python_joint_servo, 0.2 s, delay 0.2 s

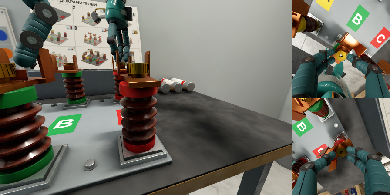R joints 120 56 -74 82 -79 98 -89, 571 -148 158, 1 -1 -100, 80 -60 1, 26, tips 0 -22 145, 12 21 146, -12 21 146. L joints 137 54 -84 123 -65 80 27, 351 37 152, -1 0 -100, 36 -93 0, 29, tips 0 24 146, 12 -23 147, -12 -22 147. Torso joints 392. Base. Camera 180 -43 143, 85 -44 -30, -46 -89 0
right.servo_j([2.092, 0.981, -1.293, 1.436, -1.382, 1.702, -1.560])
right.gripper.move(0.026)
right.move_thumb(0.000, -0.022, 0.145)
right.move_index(0.012, 0.021, 0.146)
right.move_middle(-0.012, 0.021, 0.146)
left.servo_j([2.396, 0.940, -1.474, 2.148, -1.141, 1.398, 0.474])
left.gripper.move(0.029)
left.move_thumb(0.000, 0.024, 0.146)
left.move_index(0.012, -0.023, 0.147)
left.move_middle(-0.012, -0.022, 0.147)
torso.move(0.392)
base.move(0.000, 0.000, 0.000)

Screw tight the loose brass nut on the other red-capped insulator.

right.servo_j([2.052, 0.980, -1.252, 1.446, -1.412, 1.709, -2.285])
right.gripper.move(0.020)
right.move_thumb(0.000, -0.018, 0.145)
right.move_index(0.012, 0.018, 0.147)
right.move_middle(-0.012, 0.020, 0.146)
left.servo_j([2.393, 0.940, -1.476, 2.149, -1.143, 1.396, 0.473])
left.gripper.move(0.030)
left.move_index(0.012, -0.022, 0.147)
